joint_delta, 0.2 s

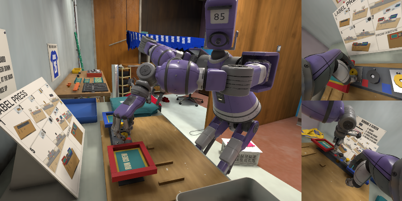R joints 148 34 -114 138 41 -80 116, 486 -40 159, 29 11 -95, 96 -2 29, 36, tips 15 21 124, 24 72 126, 6 72 126, -10 40 66. L joints 122 21 -90 72 53 -79 75, 693 94 107, 0 0 -100, -94 -34 0, 17, tips 15 -30 124, 24 -63 125, 6 -62 125, -10 -43 56. Torso joints 325. Base. Camera 916 589 390, -53 -80 -29, -84 54 3

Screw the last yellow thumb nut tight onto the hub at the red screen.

R500500500500500500500501t500500500m500500500r500500499 L497500499500497502502485t500486496i499507498m500507497r500500500 B500500500
